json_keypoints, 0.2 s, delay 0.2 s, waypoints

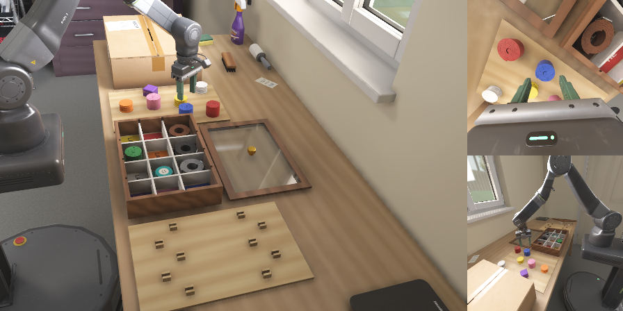R 588 197 110, 0 0 -100, -79 -62 0, 57. Base. Camera 290 -1059 853, 29 73 -62, 95 -31 8
{"arm": {"points": [588.2, 196.8, 229.6, 618.6, 220.7, 109.6, 557.8, 172.7, 109.6]}, "base": [0.0, 0.0, 0.000]}

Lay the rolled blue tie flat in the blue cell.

{"arm": {"points": [588.7, 196.9, 229.6, 618.8, 220.5, 109.5, 558.1, 172.7, 109.8]}, "base": [-0.1, -0.2, 0.000]}
